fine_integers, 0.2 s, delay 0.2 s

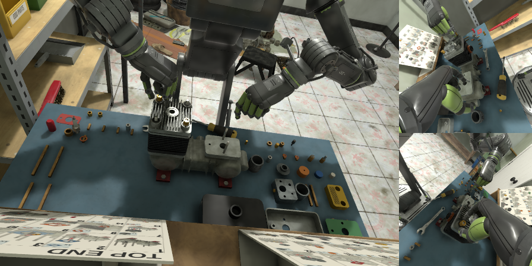R 395 -184 225, 0 0 -100, -6 100 0, 9, tips 15 29 124, 15 65 126, 7 42 73, -10 41 64, -21 39 58. L 370 72 182, 0 0 -100, -31 95 0, 39, tips 15 -10 124, 15 -84 125, 7 -43 74, -10 -40 66, -21 -39 60. Base. Camera 892 -154 662, -66 13 -74, -1 98 18
39507,-18367,22476,-929,31365,-27,930,1488,2935,12441,1517,6519,12580,674,4210,7250,-1020,4065,6421,-2142,3947,5776,37029,7229,18199,4952,-30982,-32,3925,1478,-961,12411,1513,-8431,12517,661,-4341,7437,-985,-4017,6600,-2125,-3928,5967,0,0,0

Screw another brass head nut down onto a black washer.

39419,-18165,22550,-13896,28110,-33,963,1504,2944,12442,1536,6569,12522,574,4325,7376,-1022,4068,6556,-2158,3955,5927,37050,7263,18184,4952,-30974,-11,3925,1478,-880,12476,1517,-8448,12518,657,-4328,7362,-993,-4011,6517,-2105,-3930,5976,-1,-1,-3
